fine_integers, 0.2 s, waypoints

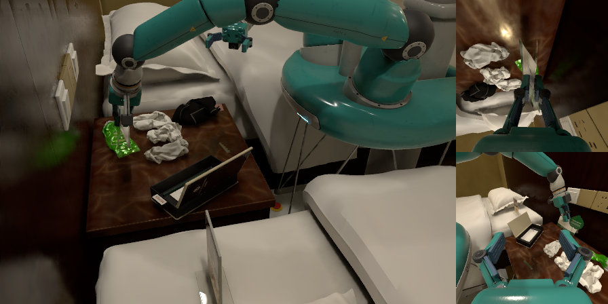R 374 -152 235, 49 87 -7, 87 -49 2, 96. L 684 -3 120, 20 -41 -89, 98 0 21, 8. Camera 629 910 608, -20 -80 -56, -97 24 0
37398,-15197,23511,-16378,-9789,-15456,9598,68351,-313,11954,19419,18560,-2003,828

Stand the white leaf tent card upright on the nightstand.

37373,-15189,23521,-16359,-9796,-15461,9600,69056,-992,6902,19350,18527,-1944,0
